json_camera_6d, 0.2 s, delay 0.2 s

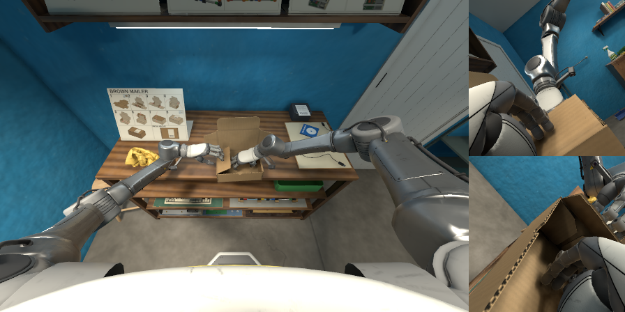R 49 59 842, -4 43 90, -100 3 -6, 69, tips 12 8 133, 25 91 136, 7 94 135, -11 94 131. L -89 24 780, 65 43 62, -75 44 49, 51, tips 13 -17 134, 25 -84 135, 7 -84 135, -11 -87 131. Base. Head 0 52. Camera 1543, 0 -61 -79
{"right": {"position": [0.049, 0.059, 0.842], "rotation": [0.048, 0.901, -0.431, -0.998, 0.027, -0.056], "gripper": 0.069, "thumb": [0.012, 0.008, 0.133], "index": [0.025, 0.091, 0.136], "middle": [0.007, 0.094, 0.135], "ring": [-0.011, 0.094, 0.131]}, "left": {"position": [-0.089, 0.024, 0.780], "rotation": [0.060, 0.791, -0.609, -0.755, 0.435, 0.491], "gripper": 0.051, "thumb": [0.013, -0.017, 0.134], "index": [0.025, -0.084, 0.135], "middle": [0.007, -0.084, 0.135], "ring": [-0.011, -0.087, 0.131]}, "base": [0.000, 0.000, 0.000], "head": [0.001, 0.912]}

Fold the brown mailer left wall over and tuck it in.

{"right": {"position": [0.052, 0.064, 0.847], "rotation": [0.057, 0.901, -0.430, -0.998, 0.045, -0.040], "gripper": 0.067, "thumb": [0.011, 0.008, 0.133], "index": [0.027, 0.088, 0.136], "middle": [0.007, 0.094, 0.135], "ring": [-0.011, 0.095, 0.131]}, "left": {"position": [-0.080, 0.031, 0.791], "rotation": [0.060, 0.789, -0.612, -0.846, 0.365, 0.388], "gripper": 0.053, "thumb": [0.013, -0.017, 0.134], "index": [0.025, -0.085, 0.135], "middle": [0.007, -0.085, 0.136], "ring": [-0.011, -0.087, 0.131]}, "base": [0.000, 0.000, 0.000], "head": [0.001, 0.912]}
